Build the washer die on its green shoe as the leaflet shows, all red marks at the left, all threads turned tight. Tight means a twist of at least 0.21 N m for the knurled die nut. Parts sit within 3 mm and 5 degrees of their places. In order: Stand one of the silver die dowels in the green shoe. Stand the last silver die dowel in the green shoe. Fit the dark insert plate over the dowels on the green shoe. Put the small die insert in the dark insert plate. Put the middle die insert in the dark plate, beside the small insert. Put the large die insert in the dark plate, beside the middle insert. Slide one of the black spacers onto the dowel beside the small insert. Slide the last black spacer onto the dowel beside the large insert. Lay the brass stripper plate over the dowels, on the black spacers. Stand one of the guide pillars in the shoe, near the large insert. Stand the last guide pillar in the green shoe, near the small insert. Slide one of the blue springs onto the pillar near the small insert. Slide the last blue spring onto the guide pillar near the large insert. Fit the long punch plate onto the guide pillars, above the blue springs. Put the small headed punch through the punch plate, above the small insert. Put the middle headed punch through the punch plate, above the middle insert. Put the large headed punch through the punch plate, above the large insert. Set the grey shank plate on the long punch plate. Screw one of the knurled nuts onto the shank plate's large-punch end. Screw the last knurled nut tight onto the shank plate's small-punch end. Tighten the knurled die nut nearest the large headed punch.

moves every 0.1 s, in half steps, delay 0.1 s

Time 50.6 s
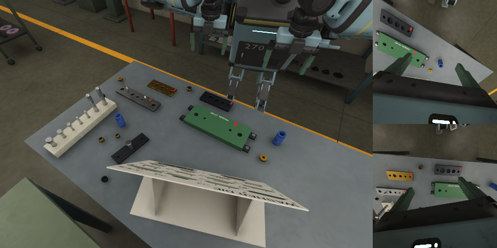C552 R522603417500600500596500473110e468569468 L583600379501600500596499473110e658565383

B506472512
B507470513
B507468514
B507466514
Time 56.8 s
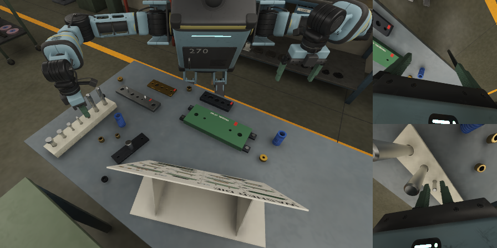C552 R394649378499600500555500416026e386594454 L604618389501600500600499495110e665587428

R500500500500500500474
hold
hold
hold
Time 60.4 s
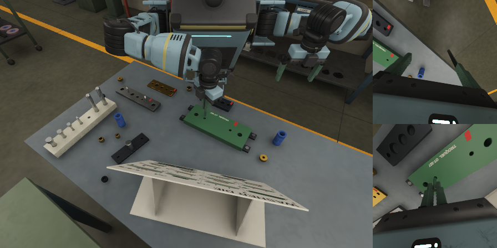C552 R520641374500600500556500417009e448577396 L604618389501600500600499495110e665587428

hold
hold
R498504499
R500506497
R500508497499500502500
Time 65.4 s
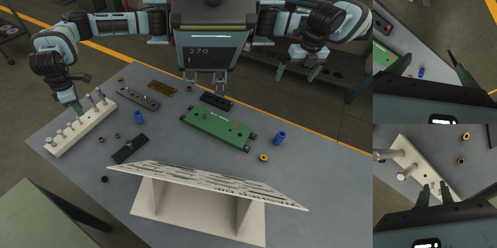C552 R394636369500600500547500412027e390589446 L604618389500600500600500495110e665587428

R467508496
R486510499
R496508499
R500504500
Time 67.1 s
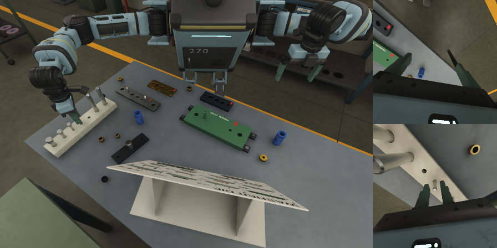C552 R388649369500600500546500411027e389593446 L604618389501600500600499495110e665587428

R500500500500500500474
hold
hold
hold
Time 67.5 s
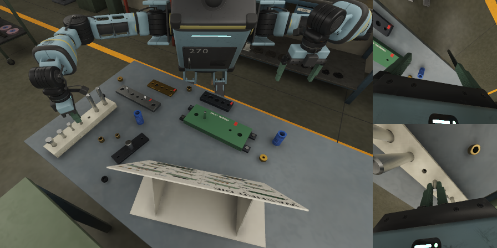C552 R388649369500600500546500411009e389593446 L604618389501600500600499495110e665587428

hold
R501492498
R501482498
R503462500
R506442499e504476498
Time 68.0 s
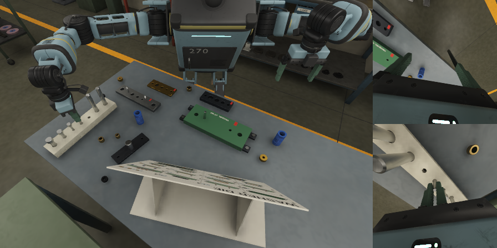C552 R388647369500600500546500411009e389592446 L604618389501600500600499495110e665587428

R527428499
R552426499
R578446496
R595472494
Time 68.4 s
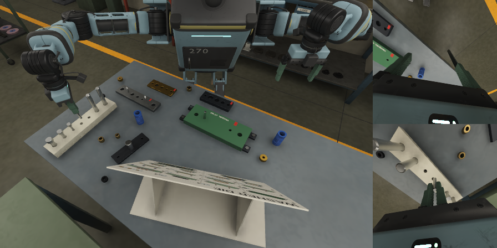C552 R394633369500600499546499411009e390587445 L604618389501600500600499495110e665587428

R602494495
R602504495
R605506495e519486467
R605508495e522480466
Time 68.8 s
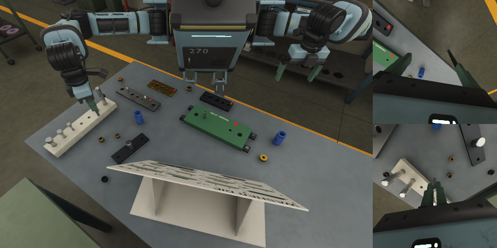C552 R416630367499600499546500411009e393585440 L604618389501600500600499495110e665587428

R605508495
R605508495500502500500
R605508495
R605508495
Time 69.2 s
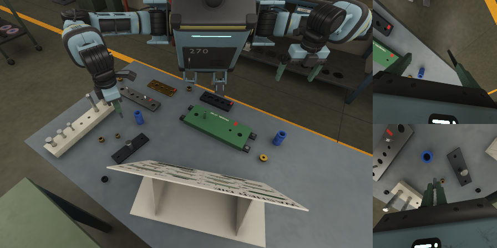C552 R439631365499600500545500411009e399582430 L604618389501600500600499495110e665587428

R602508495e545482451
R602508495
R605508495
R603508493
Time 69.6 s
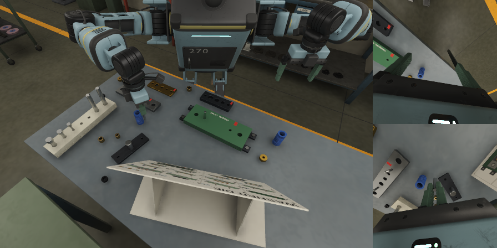C552 R462633364499600499545500411009e409578419 L604618389501600500600499495110e665587428

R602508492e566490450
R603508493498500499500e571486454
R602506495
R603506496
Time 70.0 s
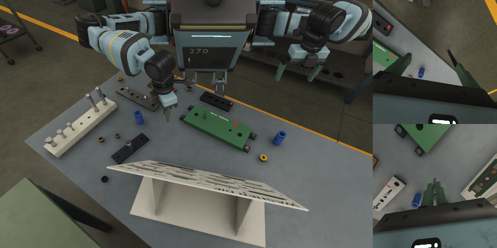C552 R485635362499600499545500411009e423576407 L604618389501600500600499495110e665587428

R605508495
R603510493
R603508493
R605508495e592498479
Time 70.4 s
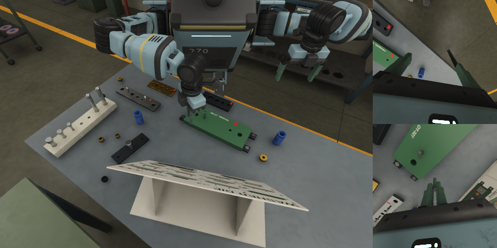C552 R508637360499600499545500411009e442577398 L604618389501600500600499495110e665587428

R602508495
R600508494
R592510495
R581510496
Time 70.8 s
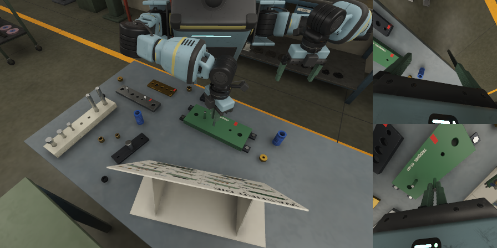C552 R530639358499600499545500411009e463578394 L604618389501600500600499495110e665587428

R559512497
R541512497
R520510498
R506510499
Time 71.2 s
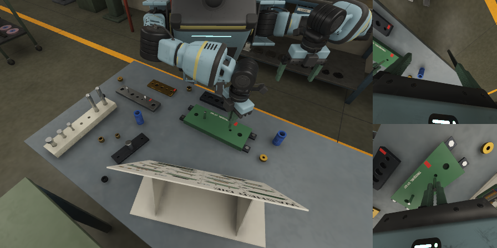C552 R544641357499600499545500411009e477581393 L604618389501600500600499495110e665587428

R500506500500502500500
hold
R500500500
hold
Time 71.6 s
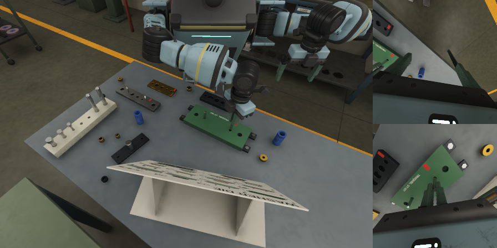C552 R545642357499600499544499410009e478582393 L604618389500600500600499495110e665587428

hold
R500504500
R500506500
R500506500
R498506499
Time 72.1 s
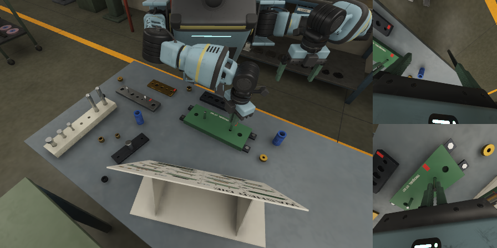C552 R545643357499600499544499410009e478582393 L604618389500600500600499495110e665587428

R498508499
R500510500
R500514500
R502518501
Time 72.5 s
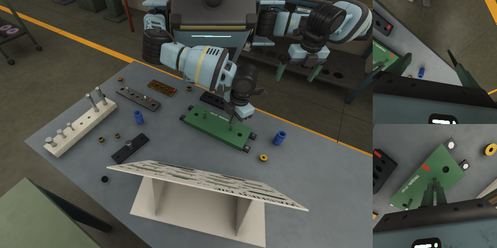C552 R545645357499600499544500410009e478583393 L604618389501600500600499495110e665587428

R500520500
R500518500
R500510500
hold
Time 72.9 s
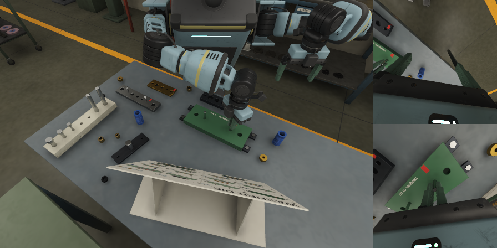C552 R545649357499600499544499410009e478585393 L604618389501600500600499495110e665587428

hold
R500502500501500498510
R500502500501500498506
R500502500500500500500
hold
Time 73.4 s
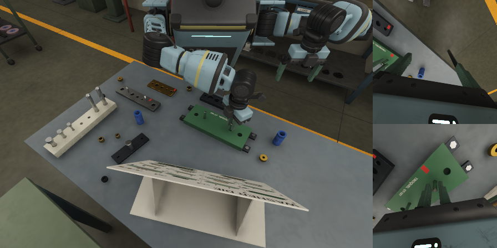C552 R545650357500600499544500410019e477586393 L604618389501600500600499495110e665587428

R500496500
R500488500
R502474501500502500500
R499454504500508500500
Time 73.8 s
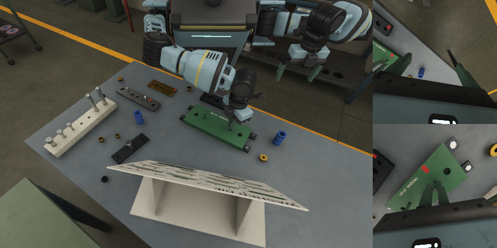C552 R545649357500600499544500410015e477585393 L604618389500600500600499495110e665587428

R493454528500524500500
R486476566500546500500e464458507
R480498592500558500524
R478514598500562500500
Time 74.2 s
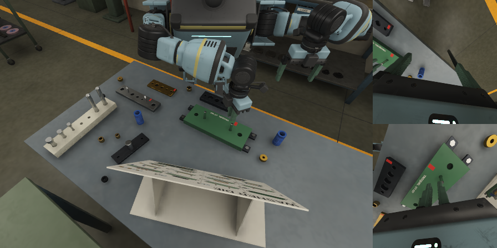C552 R544641364500600499526499403015e473578394 L604618389500600500600500495110e665587428

R478522598500564500540
R478526598500564500531
R479526593502560501523e487472510
R480524582502554501500
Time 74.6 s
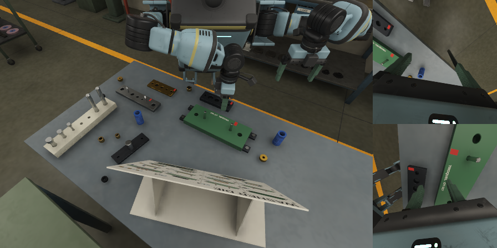C552 R539645386500600498479498402063e466572396 L604618389500600500600500495110e665587428

R484522567501544498500
R489522548501532498500
R494518526502518501500
R497514510
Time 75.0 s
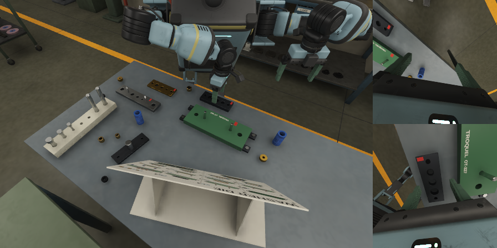C552 R536650401500600499448499415072e465568397 L604618389500600500600500495110e665587428

R500508503
R500504500500500500500
hold
hold
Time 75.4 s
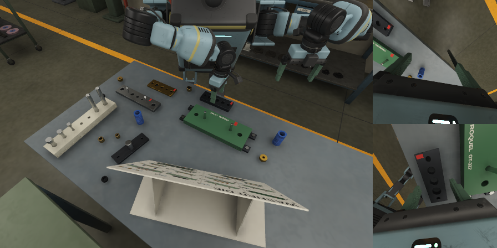C552 R536652402499600499445499416072e466568397 L604618389500600500600499495110e665587428

R503510500501500498500
R503520500
R502528501
R502532501498500499500
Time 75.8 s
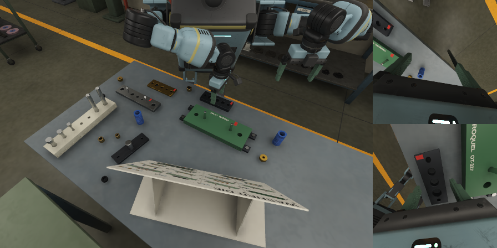C552 R536654402500600500445500416072e466570396 L604618389501600500600499495110e665587428

R502528501
R500522500
R498512499
R500506500
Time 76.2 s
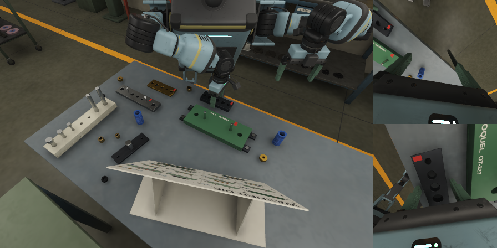C552 R536660402500600499445499416072e467573395 L604618389501600500600499495110e665587428

R500502500
hold
R500500500500500500460
R500500500500500500460
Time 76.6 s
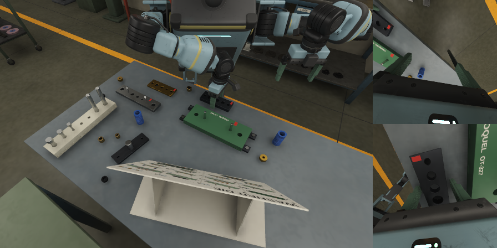C552 R536661402500600499445499416072e467574395 L604618389501600500600499495110e665587428

R500500500500500500460
R500500500500500500490
R500498500500500500490
R500490500500500500490
R500476497
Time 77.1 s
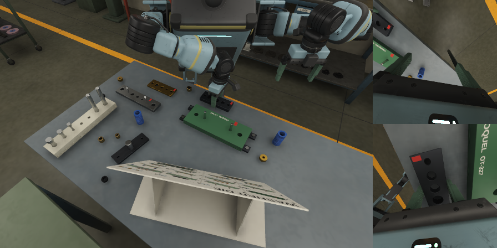C552 R536661402500600499445499416056e467574395 L604618389500600500600499495110e665587428

R500444484e484472510
R499420466e476462514
R497418441e476474511
R494434415e478490505
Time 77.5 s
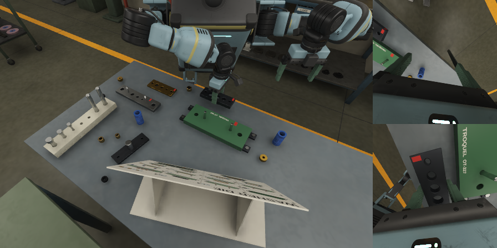C552 R536649397500600499445499416056e464569397 L604617389500600500600500495110e665587428

R494450403e487502500
R494456400e496504499
R493462410e504504498
R493472422e508508496
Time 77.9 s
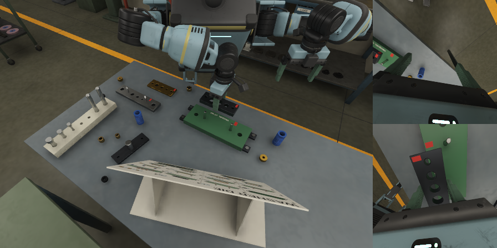C552 R534639376500600500445500416056e461569397 L604618389501600500600499495110e665587428

R497494443e509512495
R499514466e508516493
R501516486e503510497
R500508497e501504498
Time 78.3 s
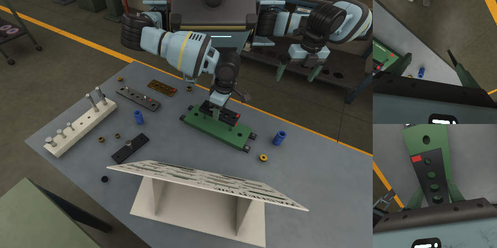C552 R533640365500600499445499416056e463572396 L604618389501600500600499495110e665587428

R500500503
hold
hold
hold
R499500502
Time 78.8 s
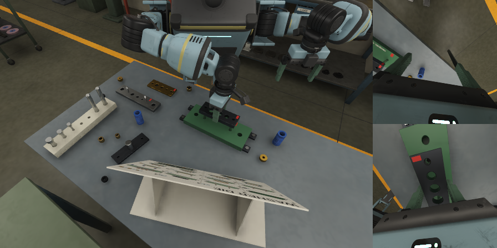C552 R533641365500600499445499416056e463573395 L604618389501600500600499495110e665587428

R499504502
R499506502
R500506503
R500506503
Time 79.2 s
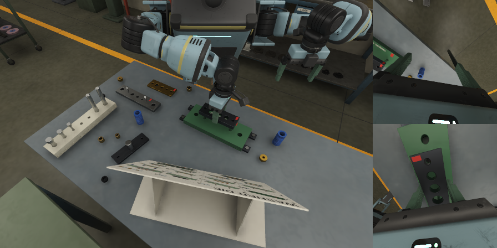C552 R532643365500600499445499416056e463574395 L604618389501600500600499495110e665587428

R500504503
R500506500
R500510500
R500516500
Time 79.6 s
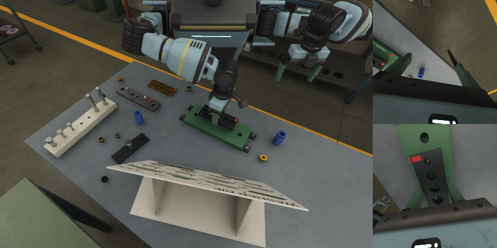C552 R532646365500600499445499416056e463575395 L604618389500600500600499495110e665587428

R499520502
R499524502
R502522501
R502518501
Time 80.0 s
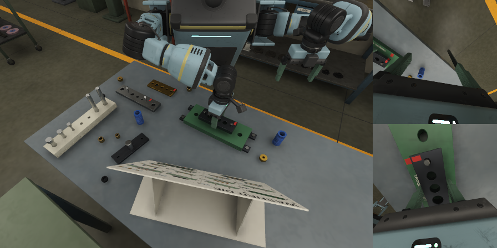C552 R532652365500600499445499416056e463578394 L604618389501600500600499495110e665587428

R499512502
R499504502
hold
hold
R499508502500500500510
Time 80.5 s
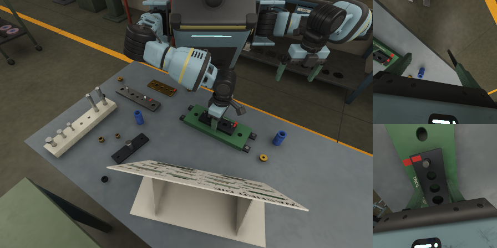C552 R533655365500600499445499416056e464580393 L604618389500600500600499495110e665587428

R499508502500500500505
hold
hold
R500500500500500500500
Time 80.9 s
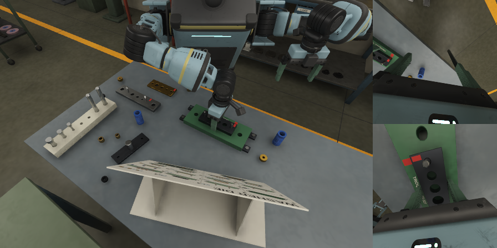C552 R533655366500600499445500416061e464580393 L604618389501600500600499495110e665587428

R500492500
R498472499e498478506
R494448498
R477434497
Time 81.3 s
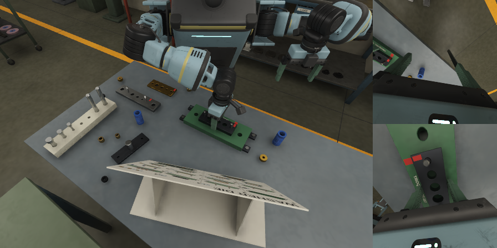C552 R532652365500600499445500416061e463578394 L604618389501600500600499495110e665587428

R448434494
R418448490
R404476489
R396496488
